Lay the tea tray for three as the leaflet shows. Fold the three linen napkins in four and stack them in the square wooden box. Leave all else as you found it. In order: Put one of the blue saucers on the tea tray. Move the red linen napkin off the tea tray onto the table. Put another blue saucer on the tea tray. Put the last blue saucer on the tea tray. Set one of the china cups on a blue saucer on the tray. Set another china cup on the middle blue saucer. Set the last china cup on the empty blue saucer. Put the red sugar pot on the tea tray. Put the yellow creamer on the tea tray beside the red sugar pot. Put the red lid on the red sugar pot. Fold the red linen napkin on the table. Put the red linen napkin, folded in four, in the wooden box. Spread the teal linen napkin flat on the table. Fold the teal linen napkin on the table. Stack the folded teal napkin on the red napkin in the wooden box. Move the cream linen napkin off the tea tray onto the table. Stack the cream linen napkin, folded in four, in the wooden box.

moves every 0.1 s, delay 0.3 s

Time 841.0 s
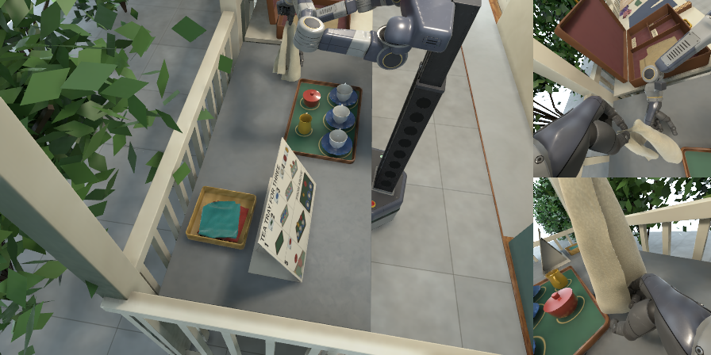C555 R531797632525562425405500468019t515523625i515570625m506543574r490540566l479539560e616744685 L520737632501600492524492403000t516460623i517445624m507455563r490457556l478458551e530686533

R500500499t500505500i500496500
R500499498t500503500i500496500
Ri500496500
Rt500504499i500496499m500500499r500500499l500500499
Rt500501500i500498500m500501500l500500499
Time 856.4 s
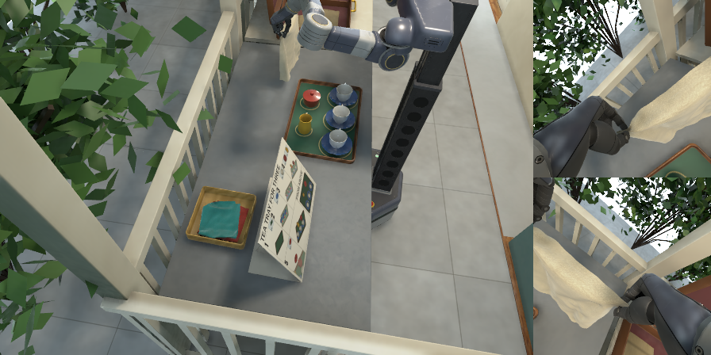C555 R517736655509600499401509509000t516541626i518553626m506545563r490543556l478541551e596716695 L502736597513599495595486473000t515460623i517445624m507455563r490457556l478458551e529677512

hold
hold
hold
hold
R496501497
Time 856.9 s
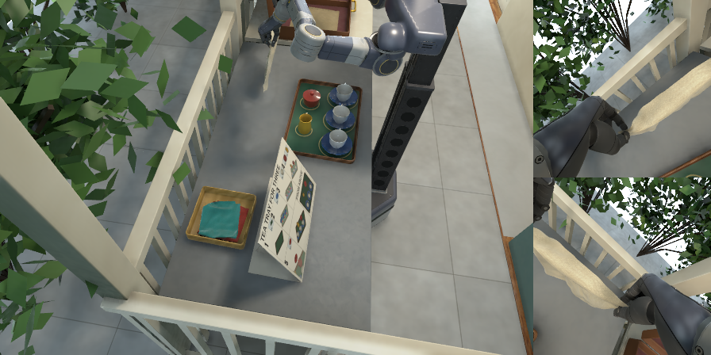C555 R512735650508600500400508505000t516541626i518553626m506545563r490543556l478541551e590716693 L500735591513599495596487476000t515460623i517445624m507455563r490457556l478458551e528676508

hold
hold
hold
hold
hold
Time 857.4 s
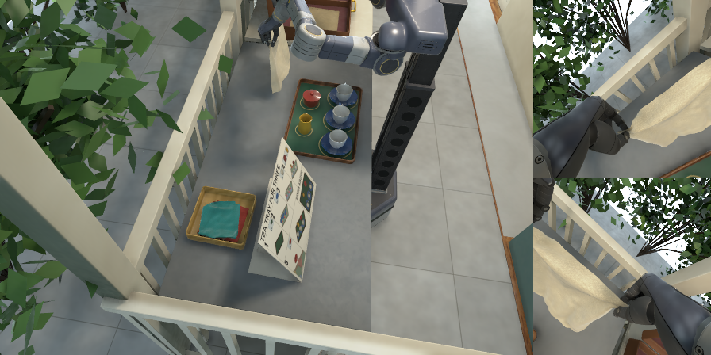C555 R511736650509600500401509505000t516541626i518553626m506545563r490543556l478541551e589716693 L499736591513599495596486476000t515460623i517445624m507455563r490457556l478458551e528676508

hold
hold
hold
hold
hold
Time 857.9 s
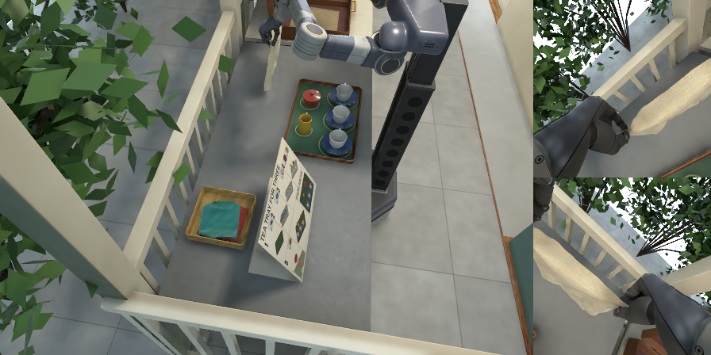C555 R511736650509600499401509505000t516541626i518553626m506545563r490543556l478541551e589716693 L499736591513599495596486476000t515460623i517445624m507455563r490457556l478458551e528676508

hold
hold
hold
hold
hold
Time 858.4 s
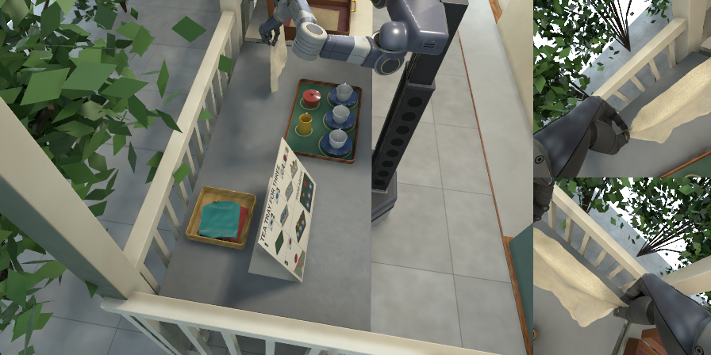C555 R511736650509600500401509505000t516541626i518553626m506545563r490543556l478541551e589716693 L499736591513599495596486476000t515460623i517445624m507455563r490457556l478458551e528676508

hold
hold
hold
hold
hold
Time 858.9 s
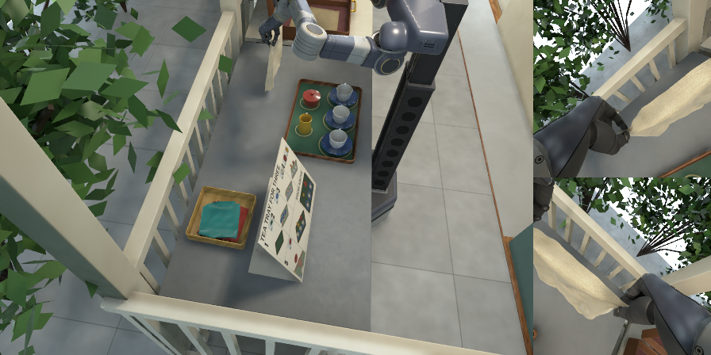C555 R511736650509600499401509505000t516541626i518553626m506545563r490543556l478541551e589716693 L499736591513599495596486476000t515460623i517445624m507455563r490457556l478458551e528676508

hold
hold
hold
hold
hold
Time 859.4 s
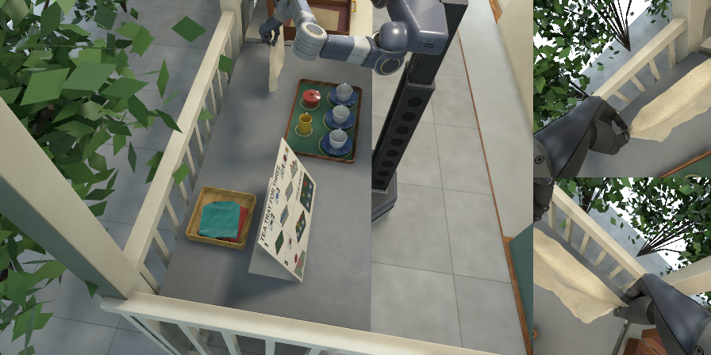C555 R511736650509600500401509505000t516541626i518553626m506545563r490543556l478541551e589716693 L499736591513599495596486476000t515460623i517445624m507455563r490457556l478458551e528676508

hold
hold
R498500500 L498500499500498501500
R493501501500499501500 L493501500500496501500
R487501503500498502500 L487501500500494502500
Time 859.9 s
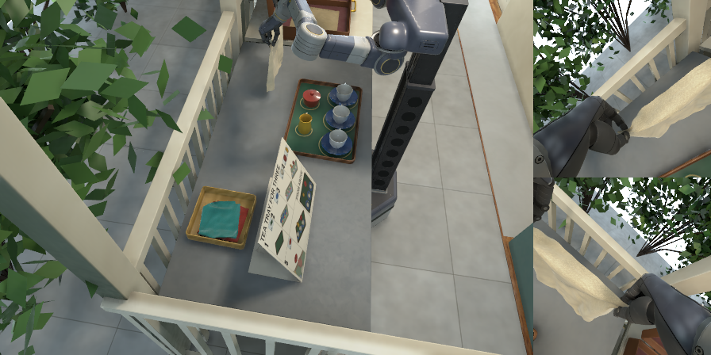C555 R511736650509600499401509505000t516541626i518553626m506545563r490543556l478541551e589716693 L499736591513599495596486476000t515460623i517445624m507455563r490457556l478458551e528676508

R483502505500497502500 L482502500500491503500
R480503505500497502500 L479503501501489504500
R478503505500497503500 L478503501501489505500
R478503505500498503500 L478503501500490505500e498501514
R479503505500498503500 L479503501500491504500e498501515
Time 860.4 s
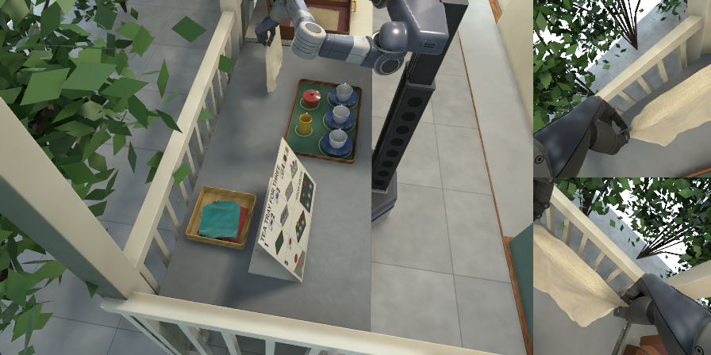C555 R504737653507600500400507502000t516541626i518553626m506545563r490543556l478541551e586717691 L492737592510599497599490487000t515460623i517445624m507455563r490457556l478458551e527678512

R481504505501498503500 L480504501500494504500
R482505504501499503500 L481505501500497504500
R483506502500500502500e492501495 L482506502500499504500
R483506502500501502500e493499496 L483506501500500504500
R484505502500500502500 L485506501500500504500
